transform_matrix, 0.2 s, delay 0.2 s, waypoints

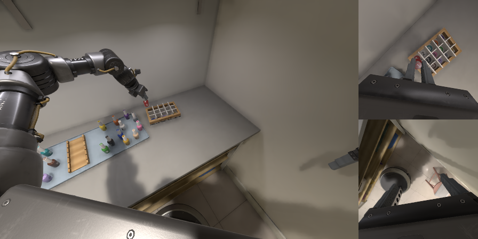R 365 -519 228, 0 0 -100, 0 -100 0, 110. L 689 333 157, 41 -15 -90, -34 -94 0, 16. Base. Head 10 48. Camera 129 13 618, 66 12 -74, 17 -98 0
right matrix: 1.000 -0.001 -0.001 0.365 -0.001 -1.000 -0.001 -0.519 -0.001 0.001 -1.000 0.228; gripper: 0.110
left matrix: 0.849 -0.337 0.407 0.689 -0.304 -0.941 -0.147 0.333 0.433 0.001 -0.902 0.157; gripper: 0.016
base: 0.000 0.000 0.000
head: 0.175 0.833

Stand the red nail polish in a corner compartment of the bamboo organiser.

right matrix: 1.000 -0.001 0.000 0.364 -0.001 -1.000 -0.001 -0.519 0.000 0.001 -1.000 0.229
left matrix: 0.847 -0.336 0.412 0.701 -0.303 -0.942 -0.146 0.324 0.437 -0.001 -0.899 0.144; gripper: 0.000
base: 0.001 0.000 -0.001
head: 0.174 0.833
